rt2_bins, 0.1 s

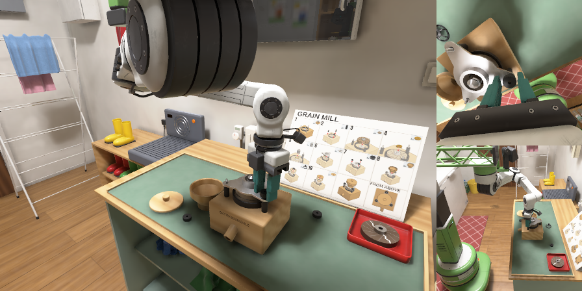R 632 36 170, 0 0 -100, -34 -94 0, 36. Camera 149 -194 516, 73 57 -38, 61 -79 -3

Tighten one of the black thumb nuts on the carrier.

0 128 128 128 128 128 164 159
